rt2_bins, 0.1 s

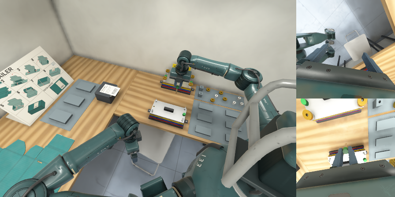R 564 -159 1013, 3 -4 -100, -65 -76 1, 17. L 320 221 998, 0 0 -100, 100 -10 0, 110. Base. Camera 66 263 1654, 58 -26 -77, -39 -92 2

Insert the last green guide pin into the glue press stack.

0 126 146 126 128 128 128 225 128 128 128 128 128 128 0 128 128 128
